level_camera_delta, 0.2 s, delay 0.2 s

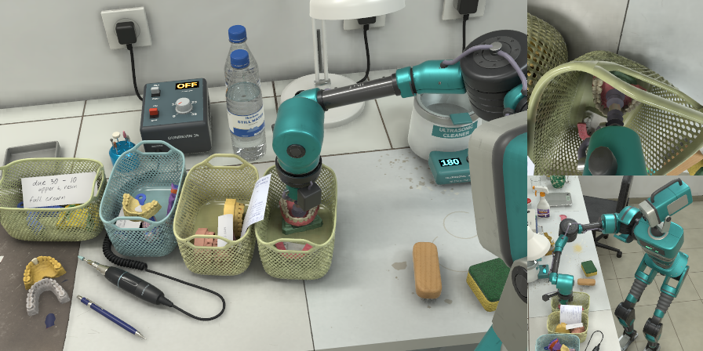R 4 775 735, -2 99 11, 86 -3 51, 0. Camera 804, -5 68 73, 100 7 0

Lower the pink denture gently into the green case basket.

R500502500500501500540
